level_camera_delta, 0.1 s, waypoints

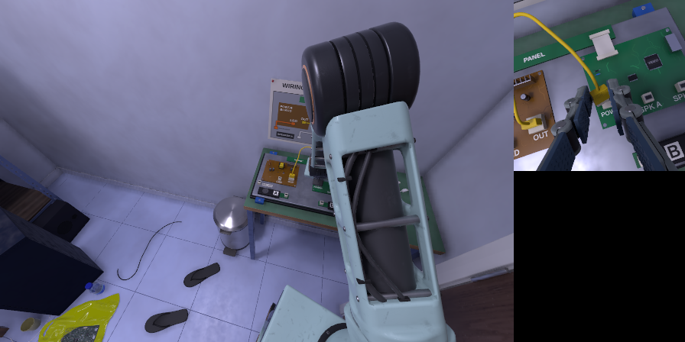R 247 644 505, 26 81 52, 93 -7 -35, 23. Base. Camera 741, 0 78 63, 100 0 0

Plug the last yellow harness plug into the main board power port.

R502504494531521484477 B500500500
